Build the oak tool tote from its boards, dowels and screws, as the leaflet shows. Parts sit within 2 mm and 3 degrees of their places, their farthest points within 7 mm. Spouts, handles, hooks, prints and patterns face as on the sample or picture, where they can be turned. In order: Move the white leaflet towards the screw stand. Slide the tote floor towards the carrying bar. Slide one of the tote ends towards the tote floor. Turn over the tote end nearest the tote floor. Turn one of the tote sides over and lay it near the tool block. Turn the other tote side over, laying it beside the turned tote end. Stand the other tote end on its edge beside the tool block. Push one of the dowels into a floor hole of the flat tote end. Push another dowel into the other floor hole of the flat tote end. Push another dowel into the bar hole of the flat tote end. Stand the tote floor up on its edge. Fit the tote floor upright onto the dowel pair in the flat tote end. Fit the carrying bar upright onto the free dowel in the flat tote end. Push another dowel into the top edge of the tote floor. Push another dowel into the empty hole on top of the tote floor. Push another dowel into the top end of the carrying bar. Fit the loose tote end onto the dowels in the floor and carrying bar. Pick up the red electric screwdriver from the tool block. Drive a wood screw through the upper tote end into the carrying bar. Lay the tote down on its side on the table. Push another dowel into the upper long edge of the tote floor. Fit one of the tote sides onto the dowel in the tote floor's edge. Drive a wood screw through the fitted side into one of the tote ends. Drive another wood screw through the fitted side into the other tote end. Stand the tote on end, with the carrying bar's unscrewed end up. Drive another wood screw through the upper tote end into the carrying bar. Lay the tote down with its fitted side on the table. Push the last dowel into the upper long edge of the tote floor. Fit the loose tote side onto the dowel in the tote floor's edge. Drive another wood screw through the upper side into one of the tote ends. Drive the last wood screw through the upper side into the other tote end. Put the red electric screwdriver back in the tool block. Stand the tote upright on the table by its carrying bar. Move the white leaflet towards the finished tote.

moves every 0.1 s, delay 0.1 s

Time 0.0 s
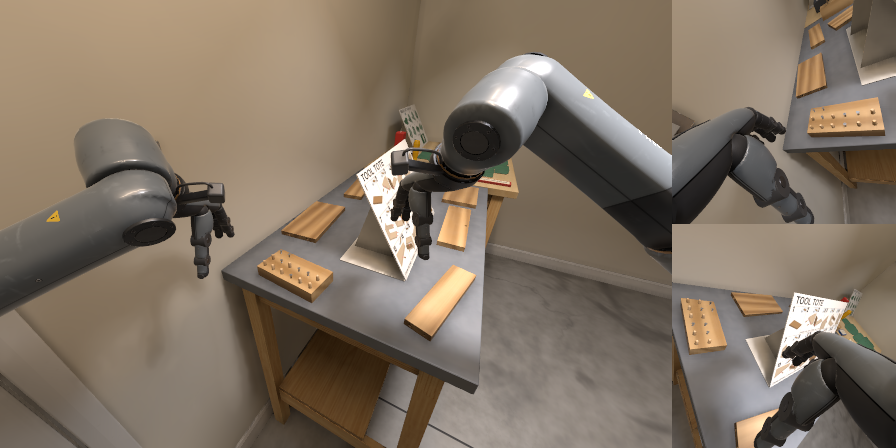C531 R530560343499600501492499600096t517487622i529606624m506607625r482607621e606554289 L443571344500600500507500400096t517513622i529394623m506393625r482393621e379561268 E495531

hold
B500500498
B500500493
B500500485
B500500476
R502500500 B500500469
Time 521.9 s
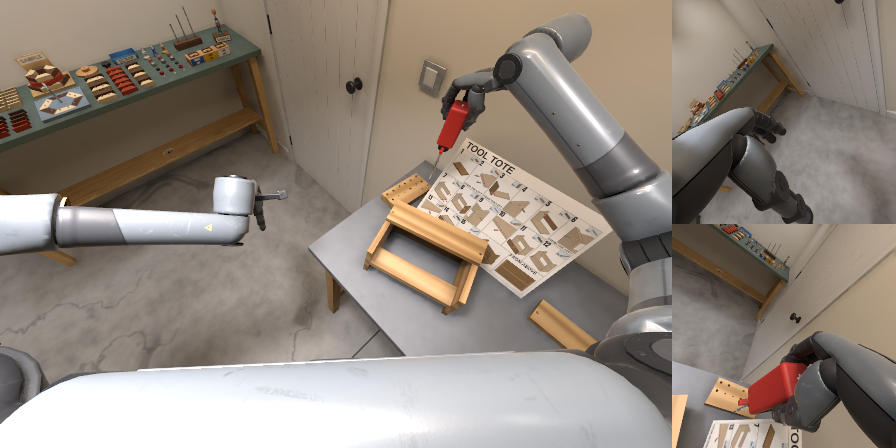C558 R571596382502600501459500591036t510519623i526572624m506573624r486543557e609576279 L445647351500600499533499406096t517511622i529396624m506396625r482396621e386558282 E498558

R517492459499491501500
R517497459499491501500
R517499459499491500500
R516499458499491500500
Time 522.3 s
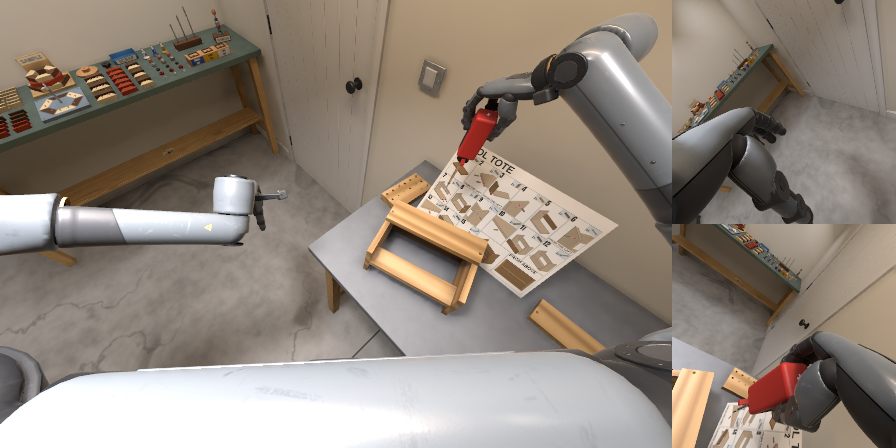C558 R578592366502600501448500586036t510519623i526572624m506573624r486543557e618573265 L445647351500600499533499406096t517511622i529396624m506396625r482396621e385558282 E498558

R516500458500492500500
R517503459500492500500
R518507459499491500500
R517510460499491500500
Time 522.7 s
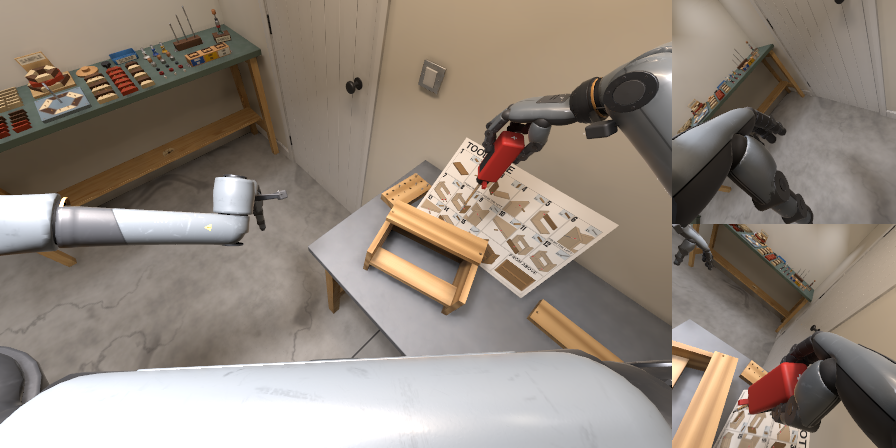C558 R585593348502600502438500579036t510519623i526572624m506573624r486543557e622574248 L445647351500600499533499406096t517511622i529396624m506396625r482396621e385558282 E498558

R516514461499492500500
R516516462499493500500
R514515467499493500500
R511512474499494500500
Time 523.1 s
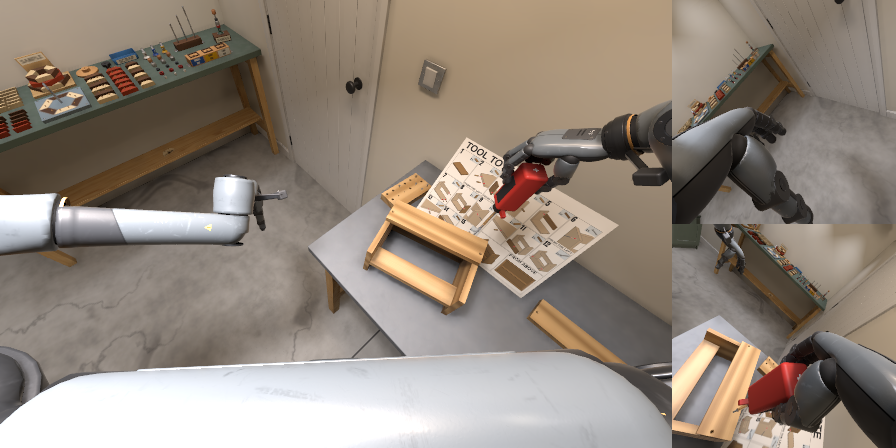C558 R592599332502600502429500571036t510519623i526572624m506573624r486543557e620580232 L445647351500600499533499406096t517511622i529396624m506396625r482396621e385558282 E498558

R506507485
R502502495
hold
hold
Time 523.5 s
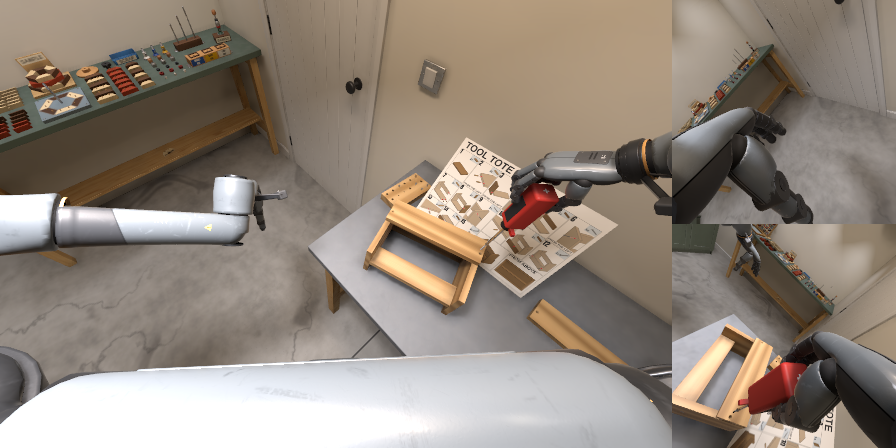C558 R595602325502600502426500567036t510519623i526572624m506573624r486543557e618583226 L445647352500600500533500406096t517511622i529396624m506396625r482396621e385558283 E498558

hold
R500499499
R500500499
R500500499
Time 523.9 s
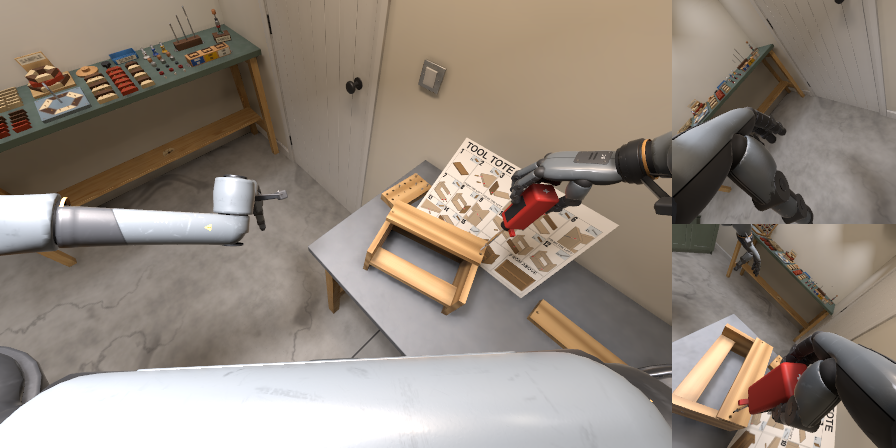C558 R595602325502600501426500567036t510519623i526572624m506573624r486543557e618583226 L445647351500600499533499406096t517511622i529396624m506396625r482396621e385558282 E498558

hold
hold
hold
hold
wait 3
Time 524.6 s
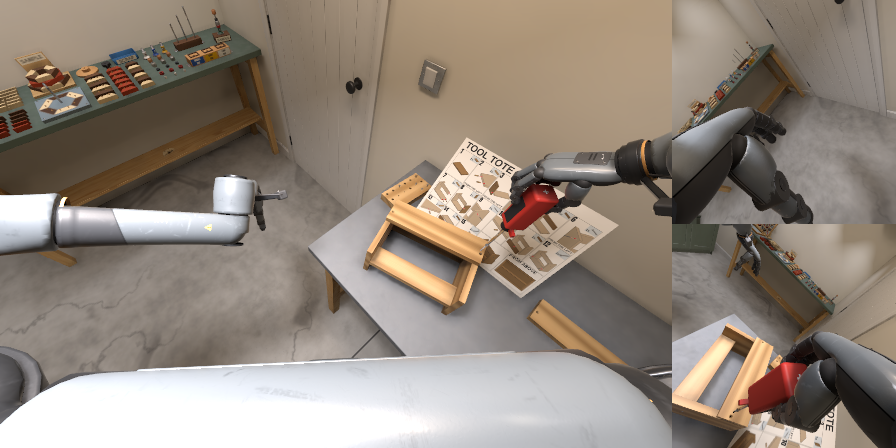C558 R595603325502600501426500567036t510519623i526572624m506573624r486543557e618583226 L445647351500600499533499406096t517511622i529396624m506396625r482396621e385558282 E498558

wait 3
R504502498
R507505497
R505504498
R502501499
hold
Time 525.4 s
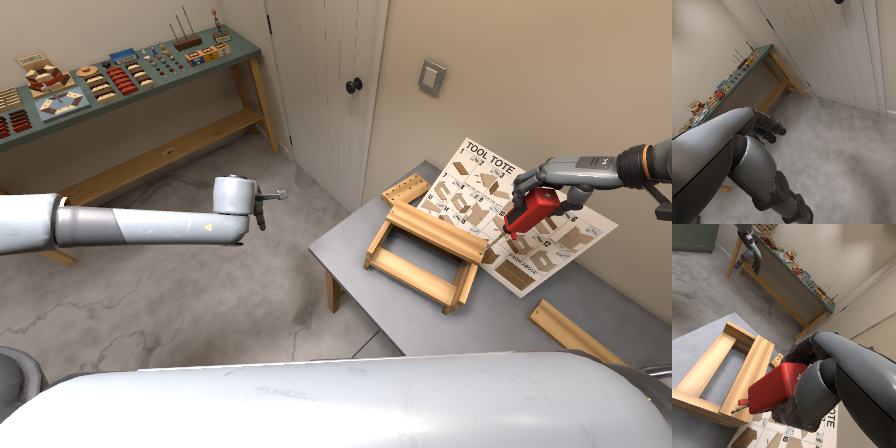C558 R597605324502600501426500567036t510519623i526572624m506573624r486543557e617583225 L445647351500600499533499406096t517511622i529396624m506396625r482396621e385558283 E498558

hold
hold
Rt508542486
hold
hold
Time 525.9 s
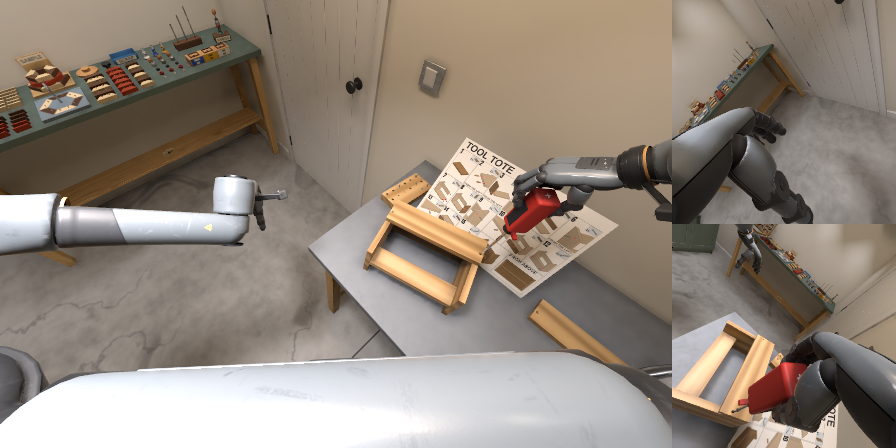C558 R598605324502600501426500567036t510519623i526571624m506573624r486543557e617583225 L445647351500600499533499406096t517511622i529396624m506396625r482396621e385558282 E498558

hold
hold
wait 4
R499501500
R498504500
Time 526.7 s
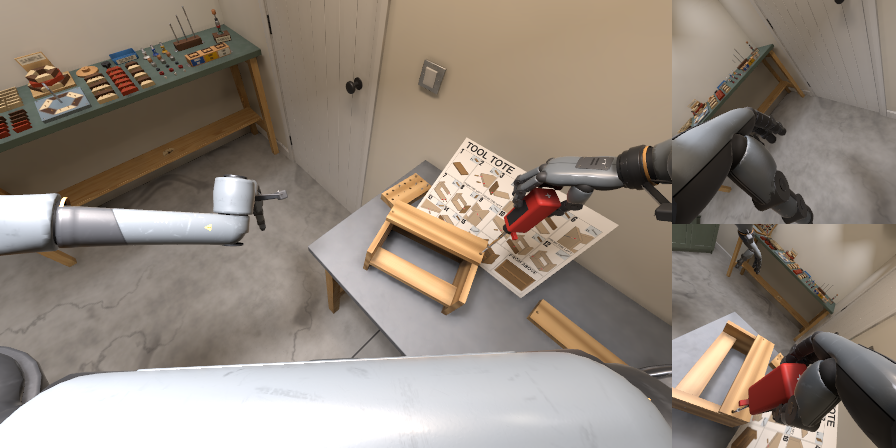C558 R597605324502600501426500567036t509519623i526571624m506573624r486543557e617583225 L445647351500600499533499406096t517511622i529396624m506396625r482396621e385558282 E498558

R498505500t510542485
R499505499
hold
hold
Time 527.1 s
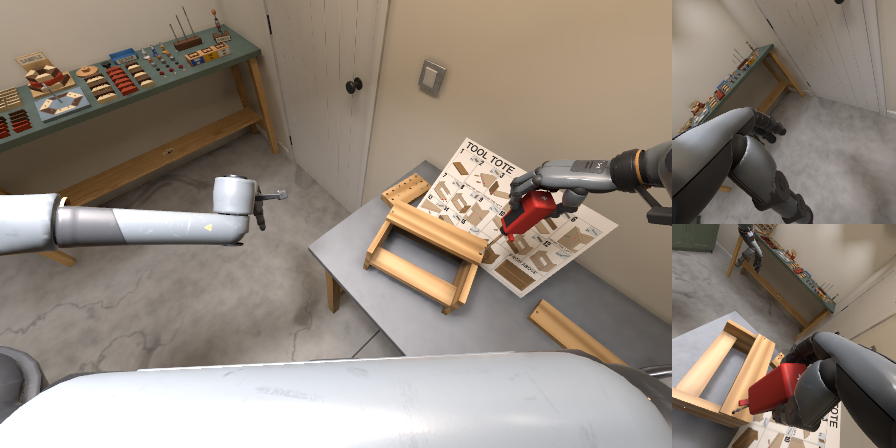C558 R597607324502600501426500567036t509519623i526571624m506573624r486543557e617584224 L445647351500600499533499406096t517511622i529396624m506396625r482396621e385558282 E498558

hold
R500502500
R501505501
R502504502500500501500
